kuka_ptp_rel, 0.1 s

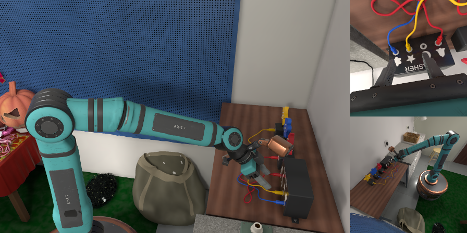R joints 1 -2 116 -36 30 51, 751 -81 103, 61 -30 -73, 44 90 0, 60. Base. Camera 287 -709 873, 18 81 -56, 97 -23 -3

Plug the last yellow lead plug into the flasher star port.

PTP_REL {A1 -0.14, A2 -0.92, A3 -0.17, A4 2.57, A5 1.81, A6 -2.50}
